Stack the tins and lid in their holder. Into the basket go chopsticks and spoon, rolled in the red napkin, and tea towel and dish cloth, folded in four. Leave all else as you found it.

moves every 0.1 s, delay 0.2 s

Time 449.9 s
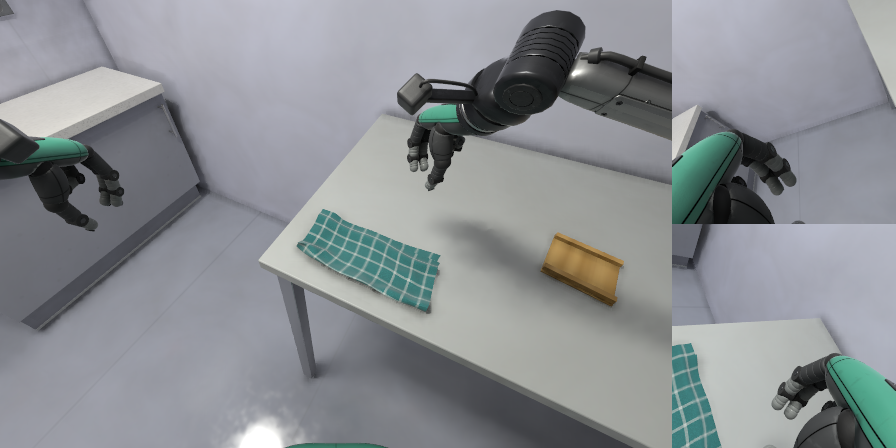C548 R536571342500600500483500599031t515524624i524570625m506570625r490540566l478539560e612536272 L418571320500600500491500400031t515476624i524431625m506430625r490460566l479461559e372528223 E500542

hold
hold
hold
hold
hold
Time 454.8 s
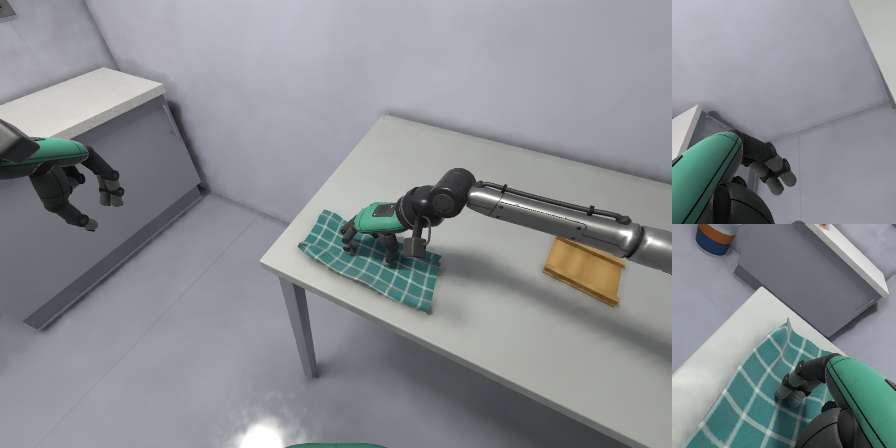C548 R517618336500600500411500547060t515509624i524584625m506584625r490540566l478539560e604555275 L418571320500600500491500400031t515476624i524431625m506430625r490460566l479461559e371528223 E500542

Rt500513500i500488500m500488500
Rt500512500i500488500m500488500
Rt501511500i500489500m500488500
Rt501509500i500495500m500496500
R500503500t500504500i500496500m500496500
Rt500504500
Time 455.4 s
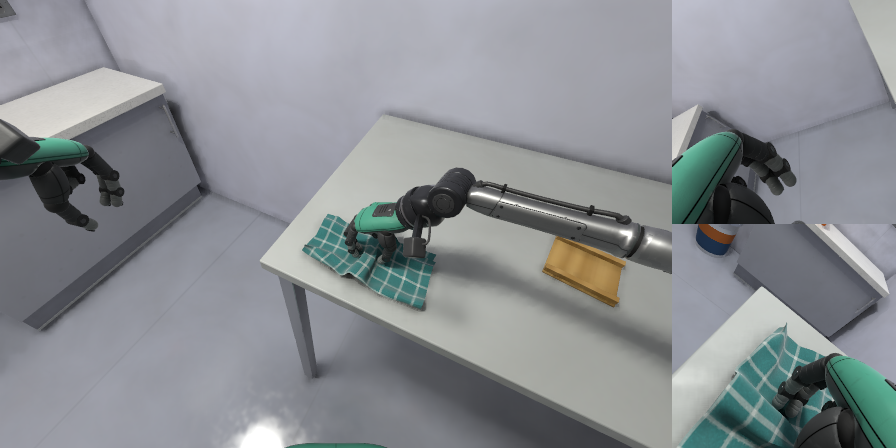C548 R517618336500600500411500547031t515522625i524568626m506568625r490540566l478539560e604555275 L418571320500600500491500400031t515476624i524431625m506430625r490460566l479461559e371528223 E500542

Rt500503499i500497500l501500499
Rt501509498i499495499m500496499r500501498l501501498
Rt501511497i499494498m500495498r500500497l501500497
hold
Ri500497500m500497500r500500497l500500497
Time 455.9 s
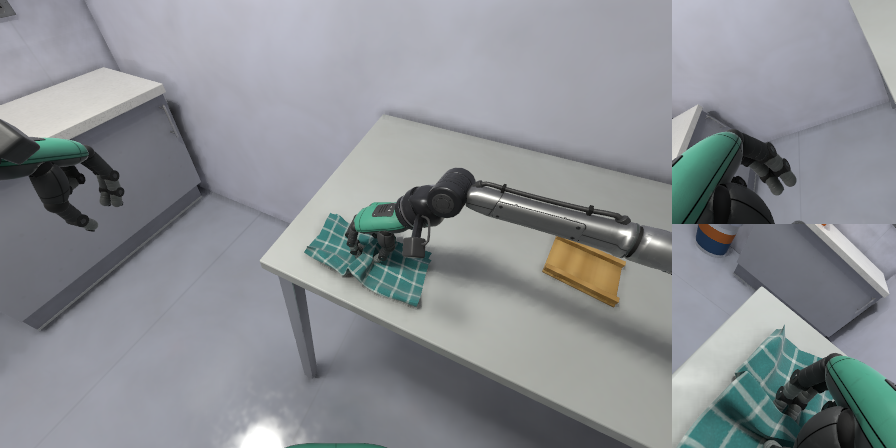C548 R517618336500600500411500547017t515531623i523562625m506563624r490540564l479540558e604555275 L418571320500600500491500400031t515476624i524431625m506430625r490460566l479461559e371528223 E500542

Rt500501500i500499500m500499500r500500497
Rt500499501m500500501r500500497l500500498
Rt500498501r500500497l500501498
Rt500497501i500501501r499501498
Rr499502500l500501500
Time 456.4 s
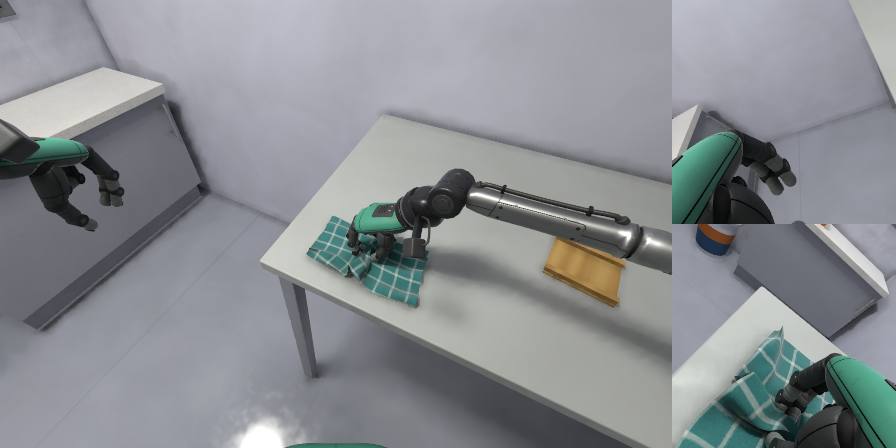C548 R517618336500600500411500547012t516534623i523560624m506561624r491540560l479540554e604555275 L418571320500600500491500400031t515476624i524431625m506430625r490460566l479461559e371528223 E500542

Rt499497501m500501501r500501502l500500502
Rr500500503
Rl501499502
Rt500498501r500500502l501499502
Rr500500502
Rl500500502
Rr500500501
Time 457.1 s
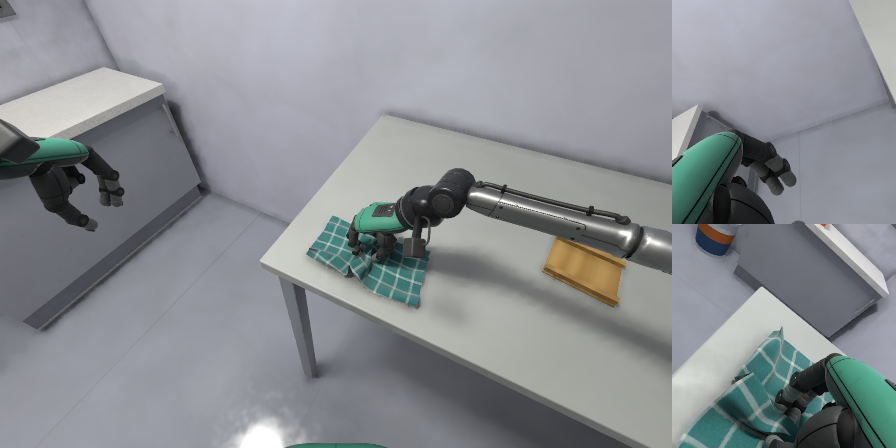C548 R517618336500600500411500547014t516532624i523560625m506562625r490541564l479539558e604555275 L418571320500600500491500400031t515476624i524431625m506430625r490460566l479461559e371528223 E500542

Rr500500501
hold
Rt500499500i501500500m500499500
Rt500506498i500497499m500496499
Rt501513496i499493498m500493498r500500497l500500498
Rt501518494i499491497m499492497
Rm499493497r500500497l501501498
Ri499493498r500500497l501501498
Rt501512496l501501498
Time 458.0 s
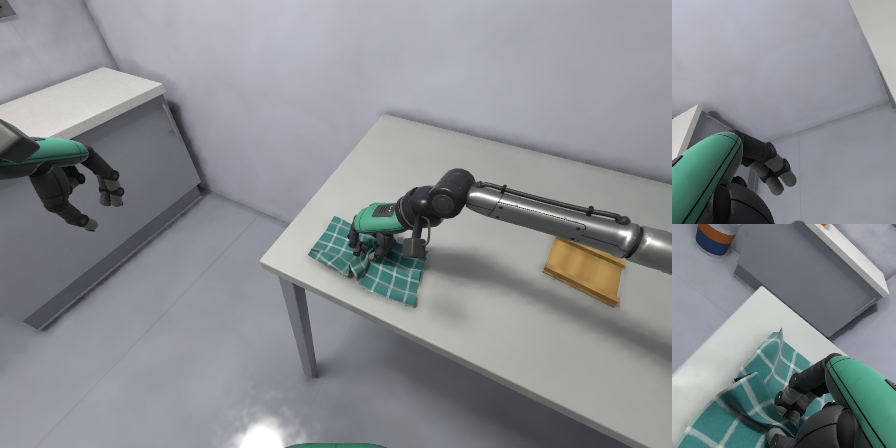C548 R517618336500600500411500547003t516540622i523557624m506557623r490541562l478540556e604555275 L418571320500600500491500400031t515476624i524431625m506430625r490460566l479461559e371528223 E500542

Ri499492498m500493498r500500497l500500498
Rt501513495r500501497l500500498
Ri499491497m500492497l500500498
Rt501514495i498491497l500501498
Rr499501499
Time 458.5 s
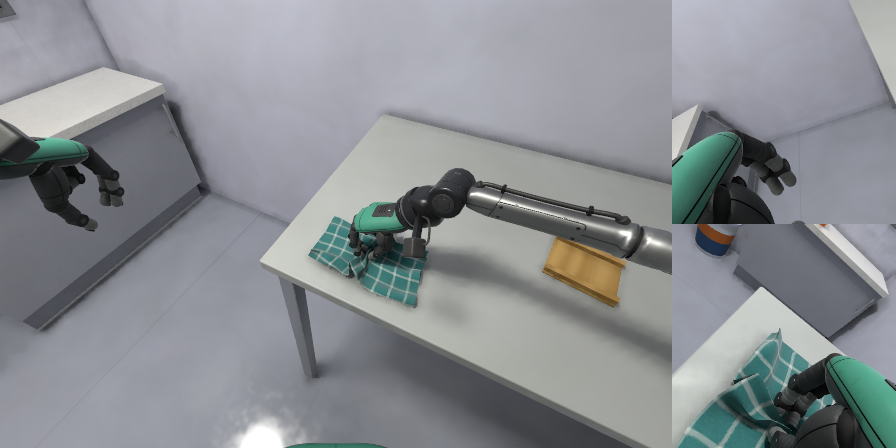C548 R517618336499600500411499547002t516539622i524556625m506556624r490541558l479541553e604555275 L418571320500600500491500400031t515476624i524431625m506430625r490460566l479461559e371528223 E500542

Rm500492497r499501499l500501499
Rt501515494
Ri499491497r500501499l500500499
hold
Rt501516494m499492496
R501502499i498490496
R501497499
R501490499m500491496e502493501
R501482500e503490502
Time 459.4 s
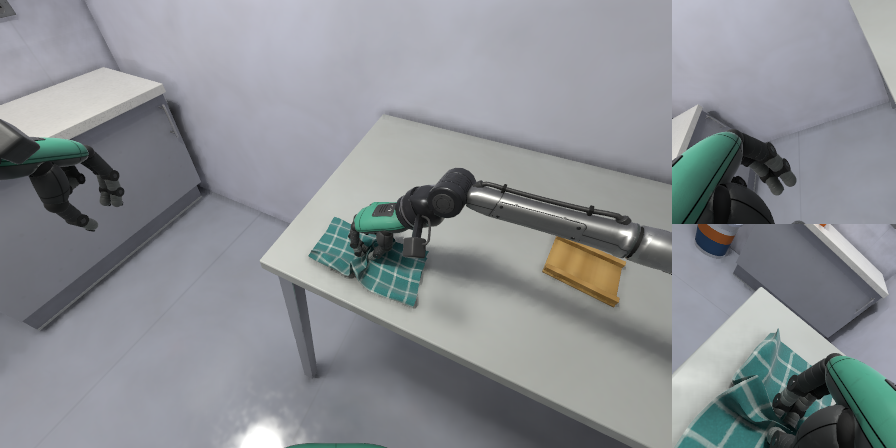C548 R517617336500600500411500547002t516539623i524555625m506556624r490543556l478542551e604555275 L418571320500600500491500400031t515476624i524431625m506430625r490460566l479461559e371528223 E500542

R500476500
R500474500
R500472500
R500472500
R500472500
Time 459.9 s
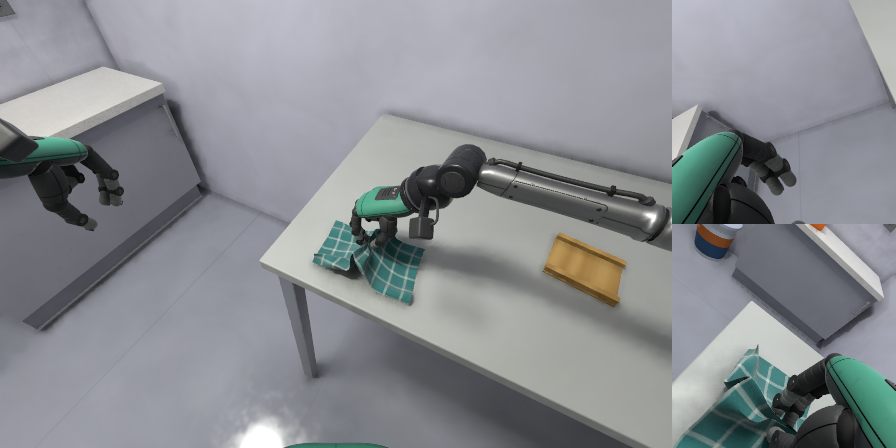C548 R517605336500600500412500547001t516539623i524555625m507556624r490543556l478542551e606550276 L418571320500600500491500400031t515476624i524431625m506430625r490460566l479461559e371528223 E500542

R500471500
R500472500
R500472500
R500473499e500487503
R500475500
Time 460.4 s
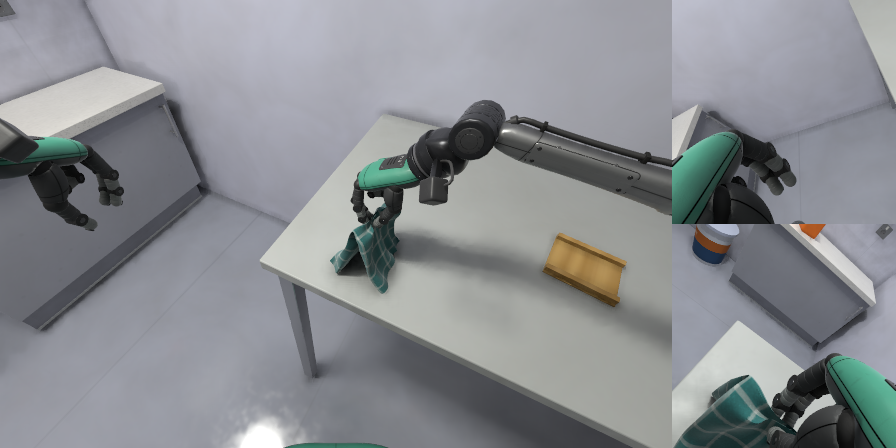C548 R517590336500600500412500547001t516539623i524555625m507556624r490543556l478542551e606545276 L418571320500600500491500400031t515476624i524431625m506430625r490460566l479461559e371528223 E500542

R500479500
R500484500
R500489500
R500494500
hold
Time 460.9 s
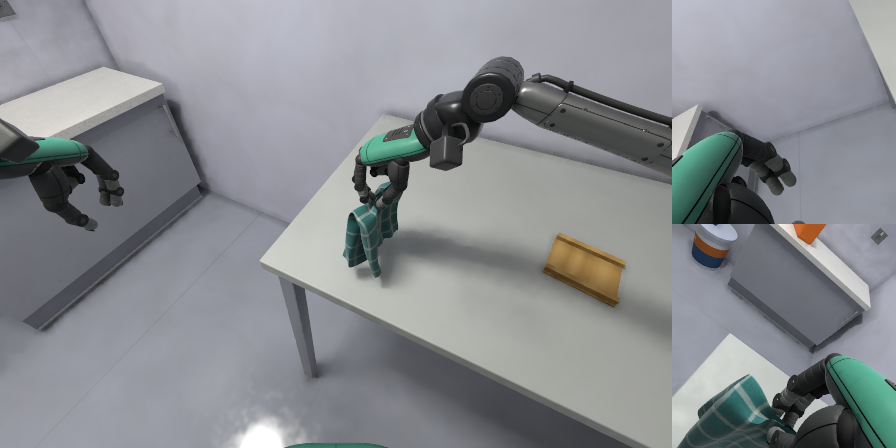C548 R517580336500600500411500547001t516539623i524555625m507556624r490543556l478542551e607541277 L418571320500600500491500400031t515476624i524431625m506430625r490460566l479461559e371528223 E500542

hold
hold
hold
hold
R500500500
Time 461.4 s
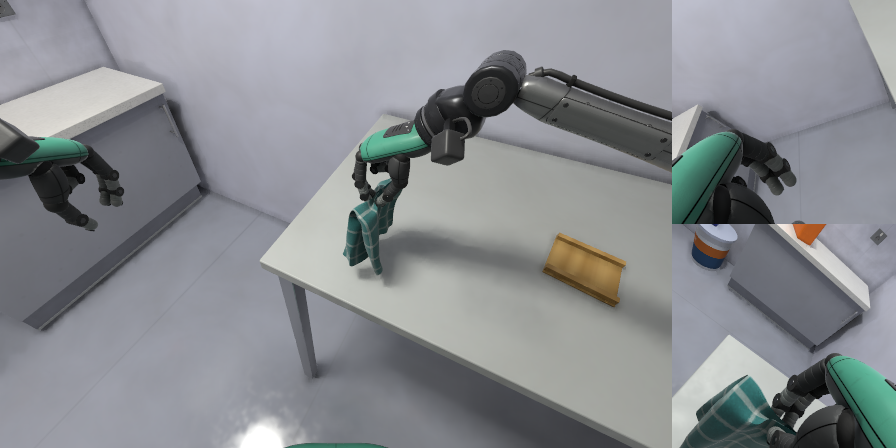C548 R517579336500600500411500547001t516539623i524555625m507556624r490543556l478542551e606541277 L418571320500600500491500400031t515476624i524431625m506430625r490460566l479461559e371528223 E500542

hold
R502500499500502500500
R505499498500505500500
R509498496500509500500
R513498494500513500500
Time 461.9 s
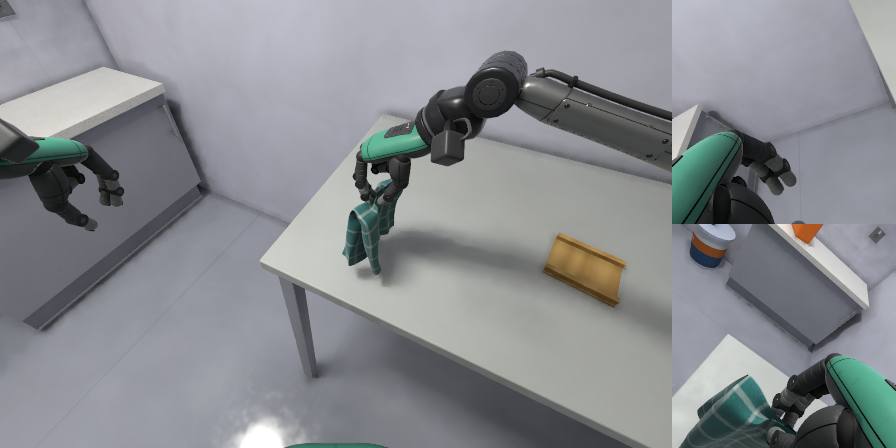C548 R518580336500600500413500550001t516539623i524555625m507556624r490543556l478542551e607541276 L418571320500600500491500400031t515476624i524431625m506430625r490460566l479461559e371528223 E500542

R515498493500516500500
R516498493500517499500t501517494
R516498493500517499500
R517497493500517500500
R517497492500517500500i497490496
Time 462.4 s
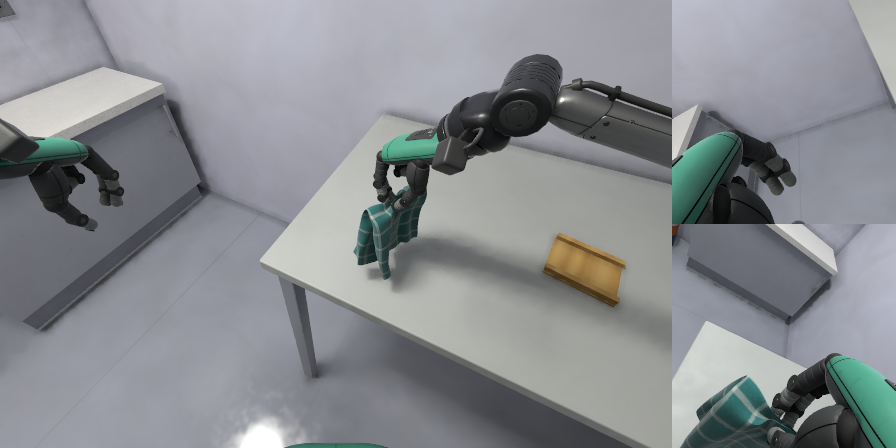C548 R526579332500600500431500572001t516540623i524555625m507556625r490543556l478542551e613539269 L418571320500600500491500400031t515476624i524431625m506430625r490460566l479461559e371528223 E500542

R517498492500517500500t502517493m499490495
R516498493500517500500
R516497493500517500500i498489496
R517498493499517499500
R517498493499517499500
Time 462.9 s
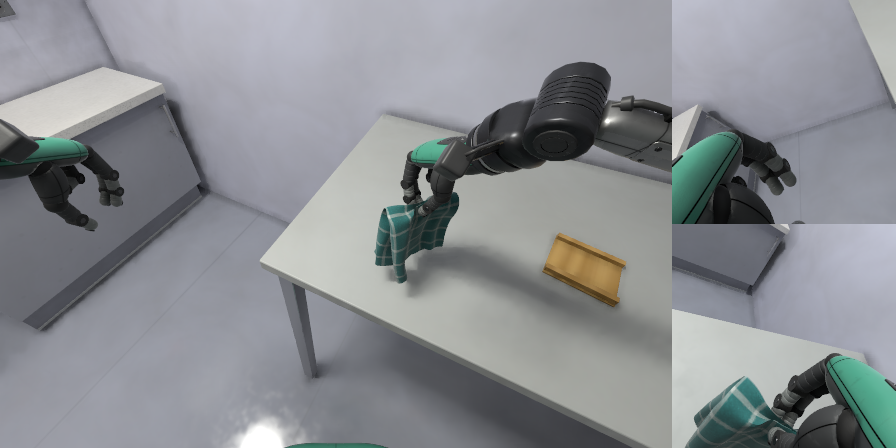C548 R535577328499600501457499590001t515540623i523555625m507556625r490543556l478542551e619538262 L418571320500600500491500400031t515476624i524431625m506430625r490460566l479461559e371528223 E500542

R516498493500517499500e505494492
R516498492500517500500
R516497493500516500500
R514498494499513499500
R510499495499511499500
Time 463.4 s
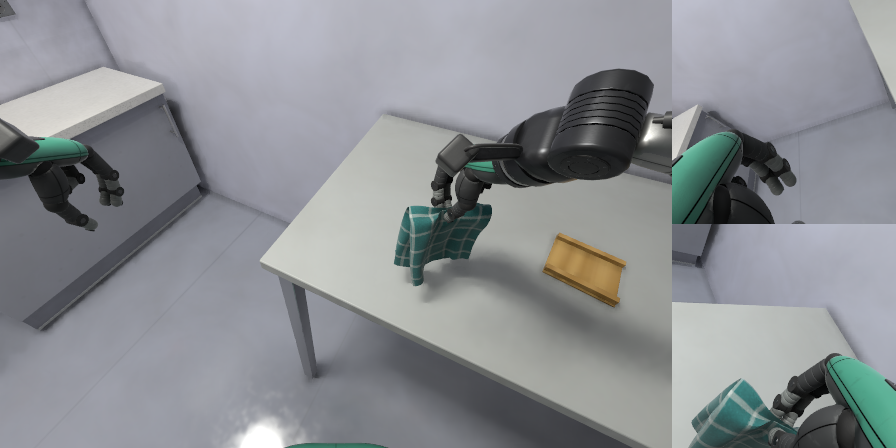C548 R544576324499600501487499599001t514539623i523555625m507556625r490543556l478542551e621536257 L418571320500600500491500400031t515476624i524431625m506430625r490460566l479461559e371528223 E500542

R507499497500508500500
R505499498500505500500
hold
hold
hold
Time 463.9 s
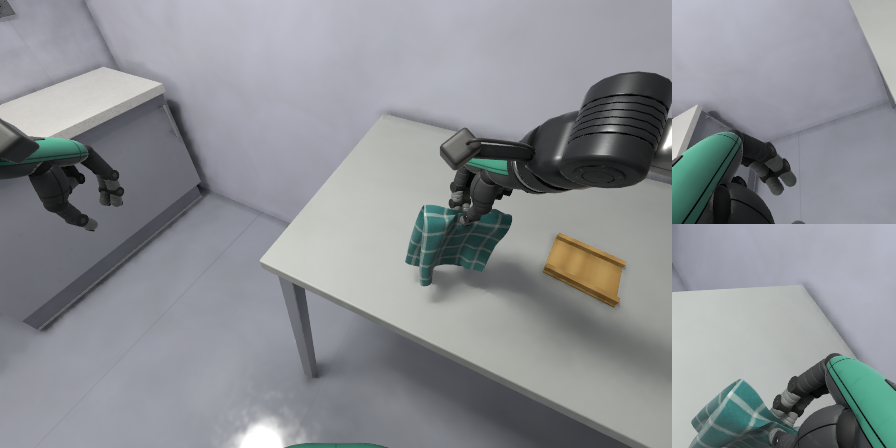C548 R547576323500600500500500600001t514539623i523555625m507556625r490543556l478542551e622535256 L418571320500600500491500400031t515476624i524431625m506430625r490460566l479461559e371528223 E500542

B500499499
B498495496
B495489490
B491483484
B488477478
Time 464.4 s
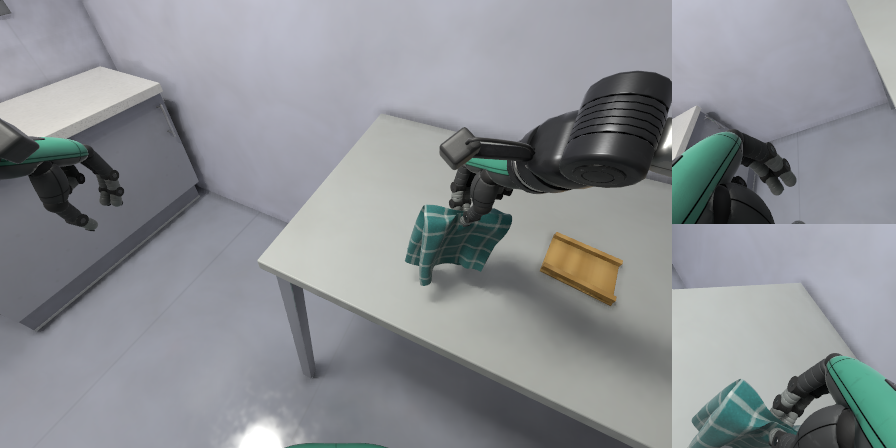C548 R548576323500600500499500600001t514539623i523555625m508556625r490543556l478542551e623535255 L418571320501600500491500400031t515476624i524431625m506430625r490460566l479461559e372528222 E500542

B485471472
B483466467
B480462464
B478459461
Rm498489495 B477456458
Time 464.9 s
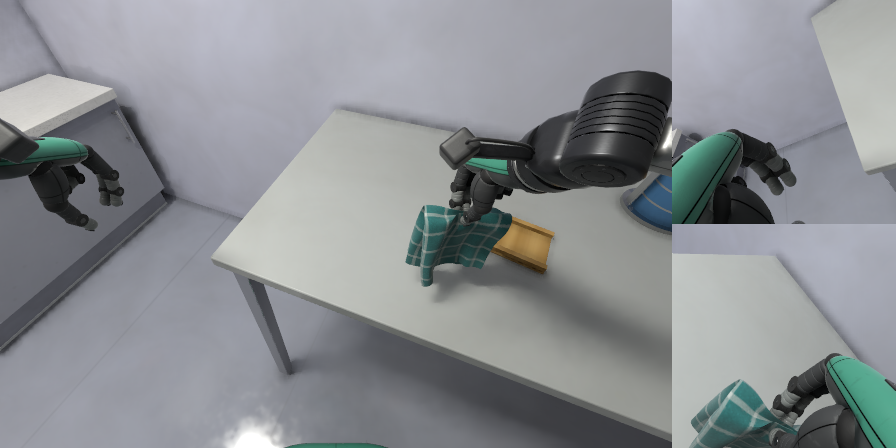C548 R547576323500600500499500600001t514539623i523554625m508556625r490543556l478542551e622535255 L418571320500600500491500400031t515476624i524431625m506430625r490460566l479461559e372528223 E500542

B476454455
Rt504518493 B475453455
B475453455
B476454456
Ri498490496 B477456458
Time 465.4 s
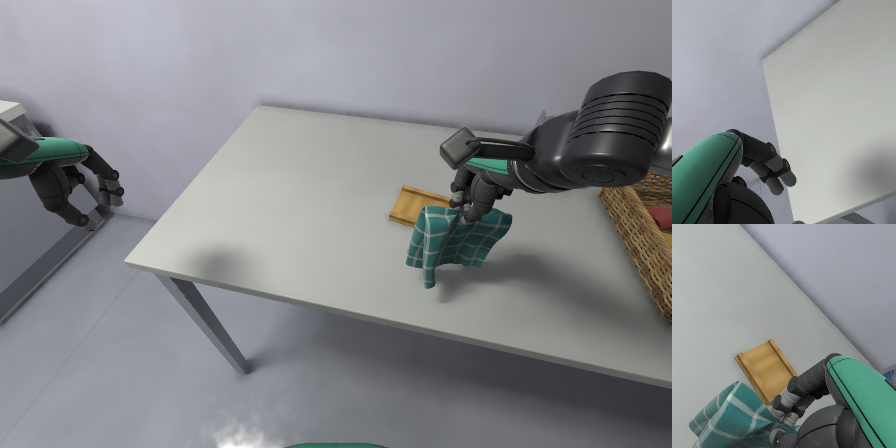C548 R547576323500600500499500600001t513539623i523554625m507556625r490543556l478542551e622535256 L418571320500600500491500400031t515476624i524431625m506430625r490460566l479461559e371528223 E500542

B478458461
B480462464
B483467468
B486472472
B488477478
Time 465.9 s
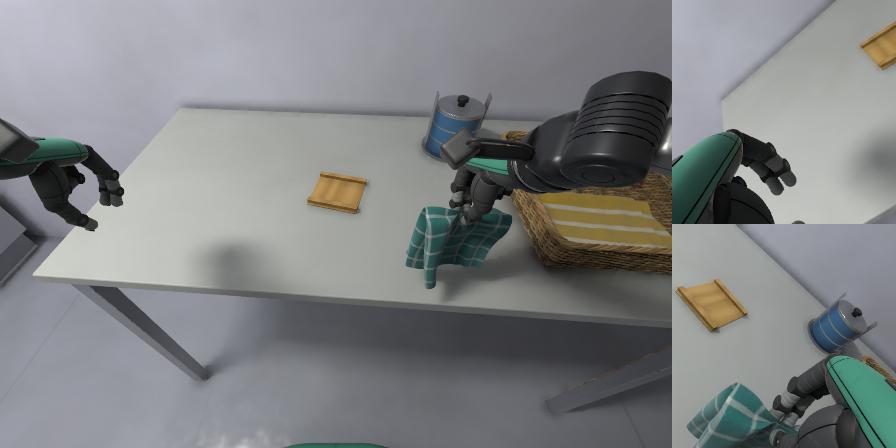C548 R547576323500600500499500600001t513539623i523554625m507556625r490543556l478542551e621535256 L418571320500600500491500400031t515476624i524431625m506430625r490460566l479461559e371528223 E500542

B491483484
B495489490
hold
B500495500
B500490501
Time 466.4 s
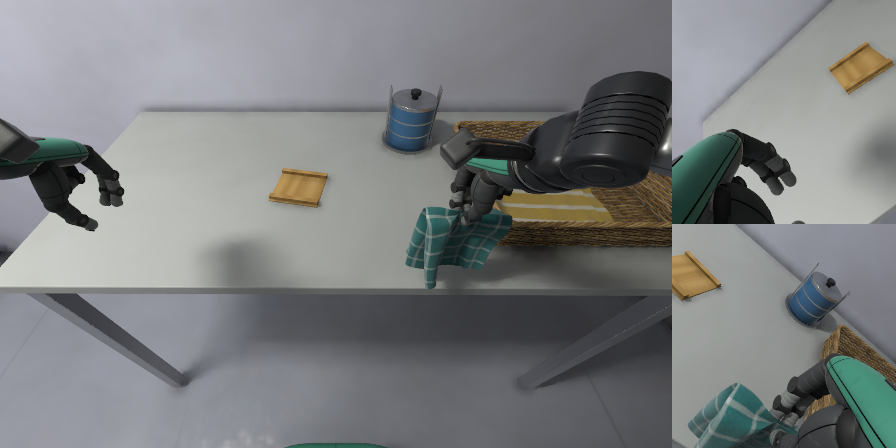C548 R547576323500600500499500600001t513539623i523554625m507556625r490543556l478542551e621535256 L418571320500600500491500400031t515476624i524431625m506430625r490460566l479461559e371528224 E500542

B500483500
B500476500
B500468500
B500462501
B500457501
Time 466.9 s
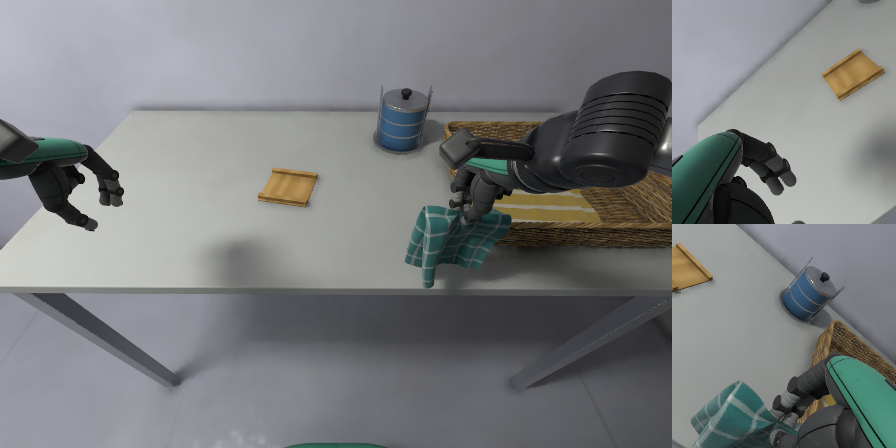C548 R547576323500600500499500600001t513539623i523554625m507556625r490543556l478542551e622535256 L418571320500600500491500400031t515476624i524431625m506430625r490460566l479461559e372528223 E500542

B500452500
B500447500
B500444500
B500441500
B500439500
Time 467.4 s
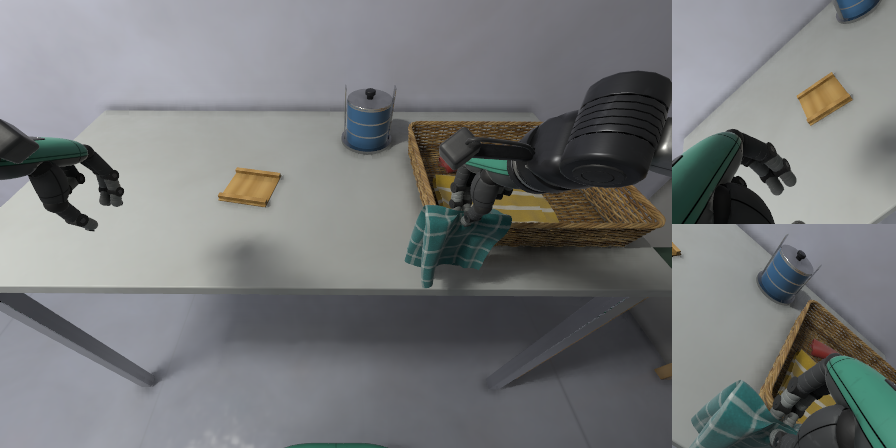C548 R547576323500600500499500600001t513539623i523554625m507556625r490543556l478542551e622535256 L418571320500600500491500400031t515476624i524431625m506430625r490460566l479461559e372528223 E500542

B500438501
B500438501
B500439500
B500440500
B500443500
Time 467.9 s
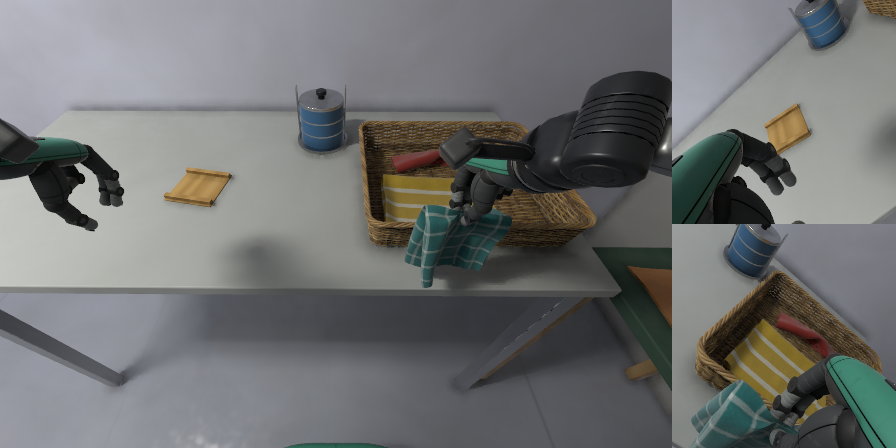C548 R547576323500600500499500600001t513539623i523554625m507556625r490543556l478542551e622535256 L418571320500600500491500400031t515476624i524431625m506430625r490460566l479461559e371528223 E500542

B500446500
B500450500
B500455501
B500461501
B500467500
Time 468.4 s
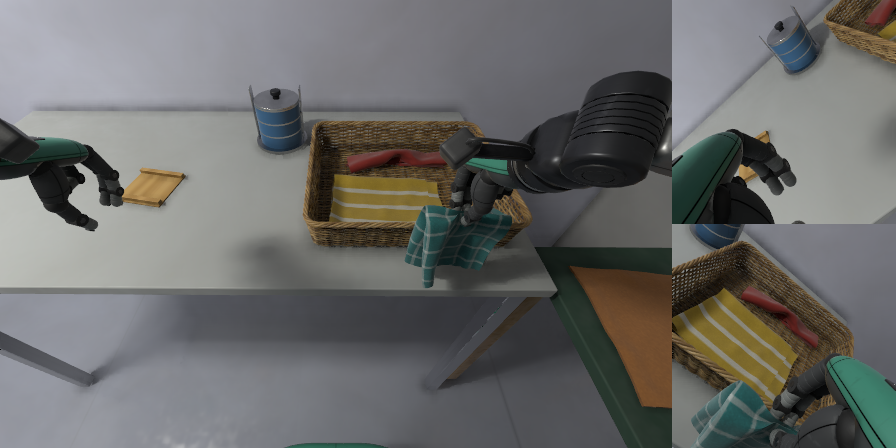C548 R547576323500600500499500600001t513539623i523554625m507556625r490543556l478542551e621535256 L418571320500600500491500400031t515476624i524431625m506430625r490460566l479461559e371528223 E500542

B500473500
B500480500
B500487500
hold
hold
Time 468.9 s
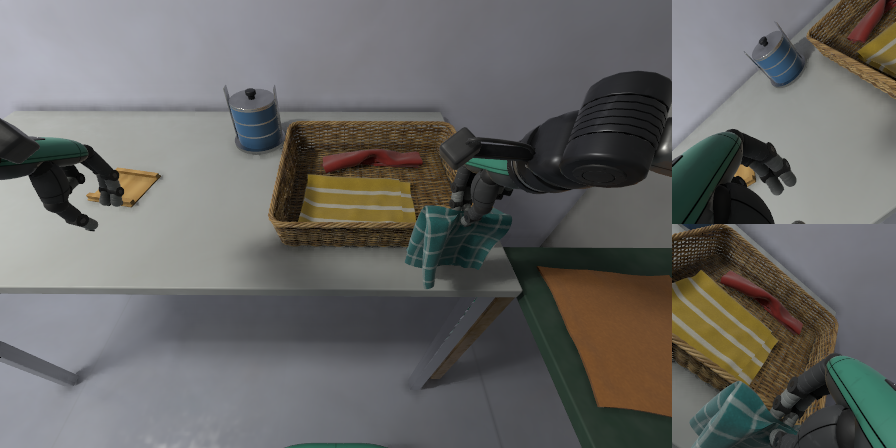C548 R547576323500600500499500600001t513539623i523554625m507556625r490543556l478542551e621535256 L418571320500600500491500400031t515476624i524431625m506430625r490460566l479461559e371528223 E500542

hold
hold
hold
hold
hold
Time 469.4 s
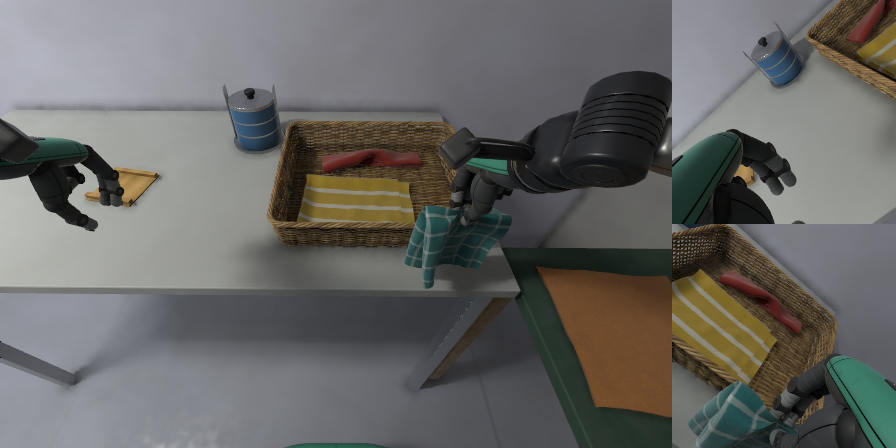C548 R547576323500600500499500600001t513539623i523554625m507556625r490543556l478542551e622535256 L418571320500600500491500400031t515476624i524431625m506430625r490460566l479461559e371528223 E500542

hold
hold
E492501
E471504
E448507
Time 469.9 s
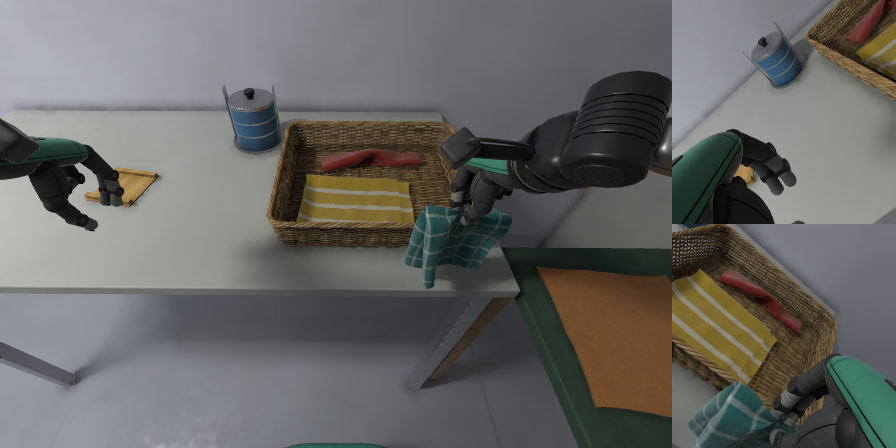C548 R547576323500600500499500600001t513539623i523554625m507556625r490543556l478542551e622535257 L418571320500600500492500400031t515476624i524431625m506430625r490460566l479461559e371528222 E500542

E439508
E452506
hold
hold
hold
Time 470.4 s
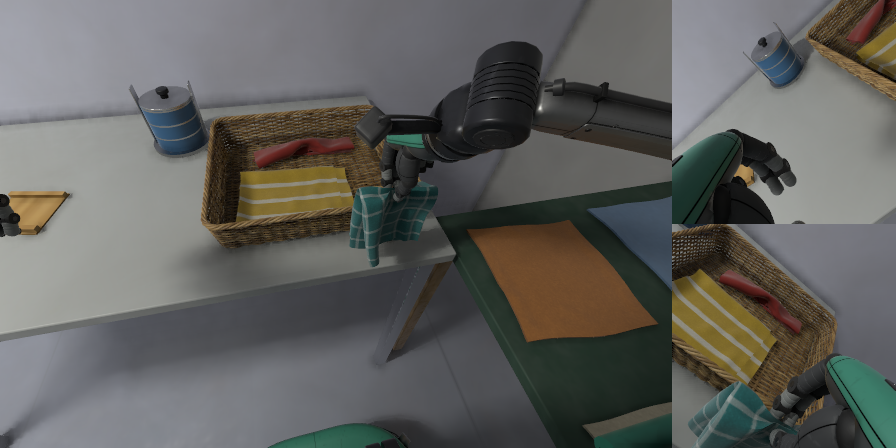C549 R522575332500600500475500597001t513539623i523554625m507556625r490543556l478542551e611535285 L398570298500600500516500401031t515476624i524431625m506430625r490460566l479461559e376527192 E486544

hold
hold
hold
hold
R501507502
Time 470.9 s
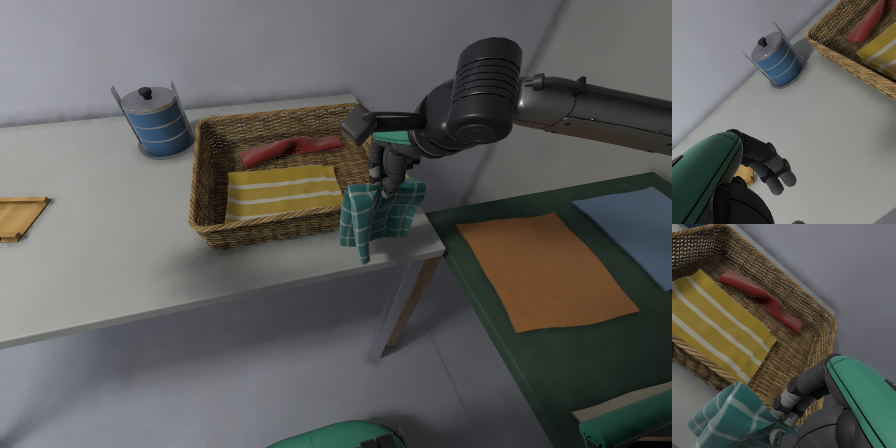C549 R521575332500600500474500596001t513539623i523554625m507556625r490543556l478542551e610535287 L397570297500600500517500401031t515476624i524431625m506430625r490460566l479461559e377527191 E485544

R501515505500501500500
R501518511
R500516517500501500500
R496510525
R493505532
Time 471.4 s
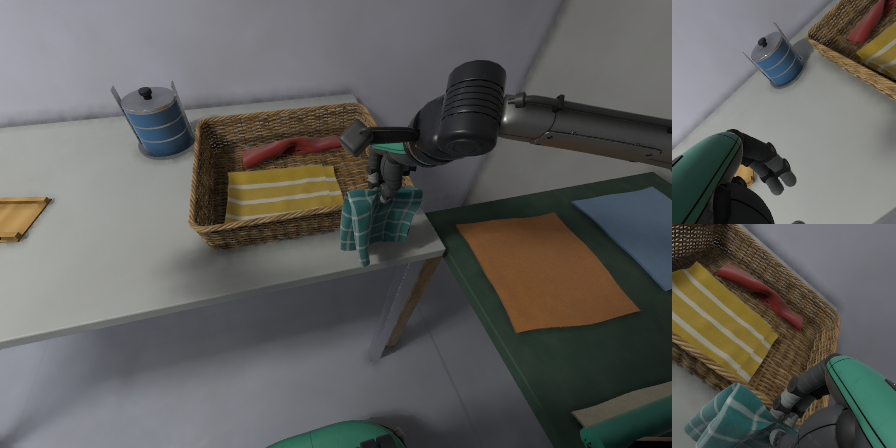C549 R521582337500600500475500597001t513539623i523554625m507556625r490543556l478542551e609537288 L397570297500600500517500401031t515476624i524431625m506430625r490460566l479461559e376527191 E485544

R491502535
R491503536
R492507534
R493511530e485503512
R494514524
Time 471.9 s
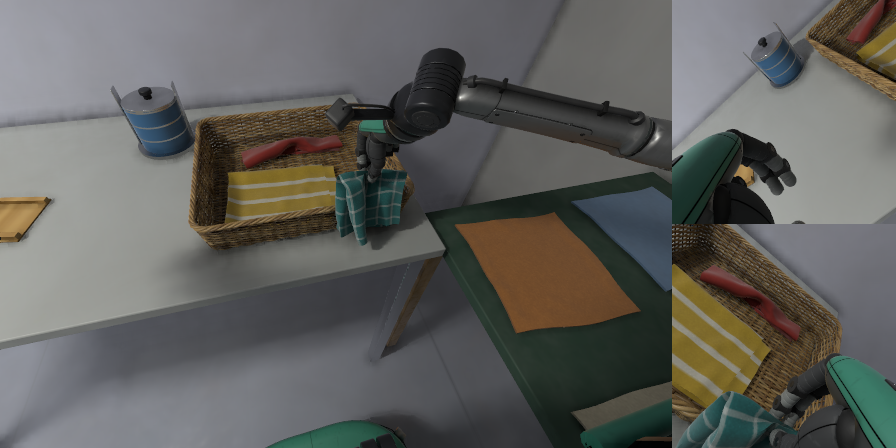C549 R517585355500600499475501597001t513539623i523554625m507556625r490543556l478542551e601540295 L397570297500600500517500401031t515476624i524431625m506430625r490460566l479461559e377527191 E485544

R495515520
R497514515
R498510510
R499505505
hold
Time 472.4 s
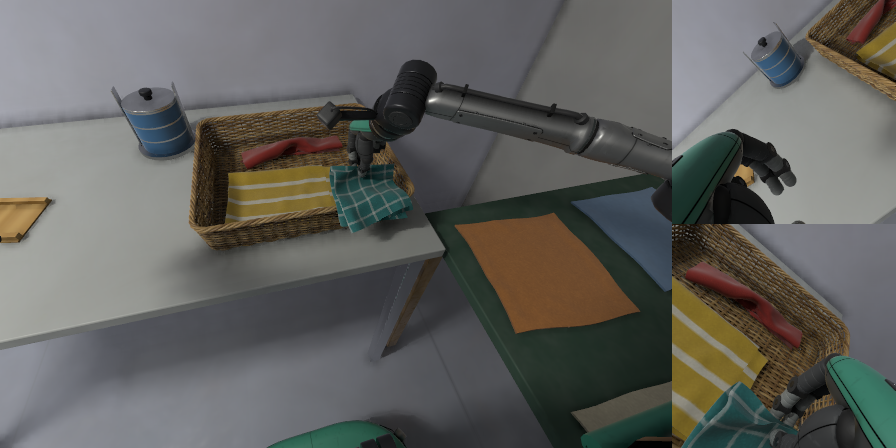C549 R515592365500600499475501597001t513539623i523554625m507556625r490543556l478542551e596542299 L397571297500600500517500401031t515476624i524431625m506430625r490460566l479461559e377527191 E485544

hold
hold
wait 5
R499504503500501500500
R497509506
R495514509500502500500
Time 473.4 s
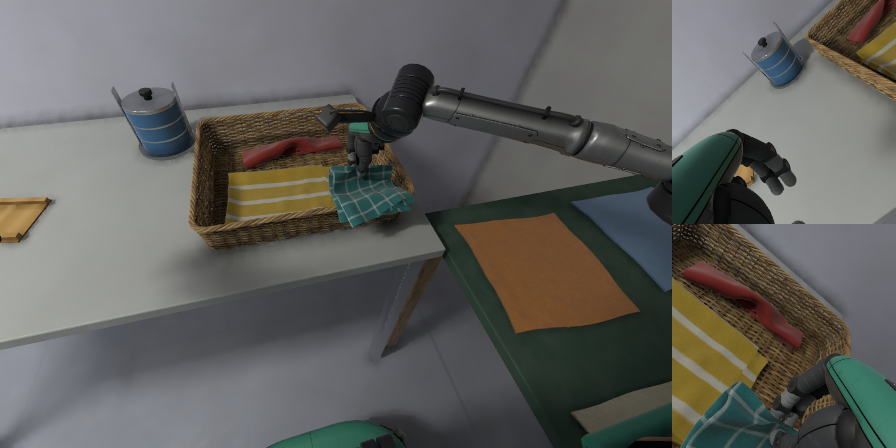C549 R515593365500600500475500597001t513539623i523554625m507556625r490543556l478542551e595543300 L397571297500600500517500401031t515476624i524431625m506430625r490460566l479461559e376527191 E485544

R494516511500503500500
R493518513501503500500
R493519515501503500500
R493519516500503500500
R493517517500503500500
